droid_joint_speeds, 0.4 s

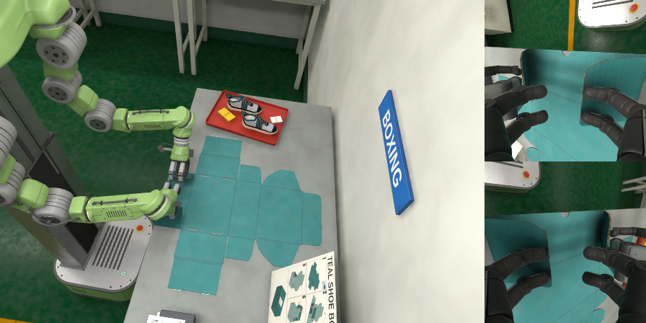R joints -11 -14 34 80 70 -113 -39, 428 10 872, -1 55 -83, -2 83 55, 44, tips 18 -30 131, 18 30 131, -18 30 131, -18 -31 131. L joints 8 -19 38 80 78 -125 -46, 425 104 873, 2 -55 -83, -2 83 -55, 44, tips 18 30 131, 18 -30 131, -18 -30 130, -18 31 130. Torso joints 791. Base. Camera 710 -596 2014, -3 59 -80, 99 15 7

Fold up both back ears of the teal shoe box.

[0.02, 0.36, 0.10, -0.15, -0.03, -0.61, 0.43, 0.65, 0.000, 0.000, 0.000, 0.000, 0.000, 0.000, 0.000, 0.000, 0.000, 0.000, 0.003, 0.000, -0.07, 0.34, 0.21, -0.25, -0.09, -0.47, 0.40, 0.65, 0.000, 0.000, 0.000, 0.000, 0.000, 0.000, 0.000, 0.000, 0.000, 0.000, 0.000, 0.000, -0.008, 0.000, 0.000, 0.000]
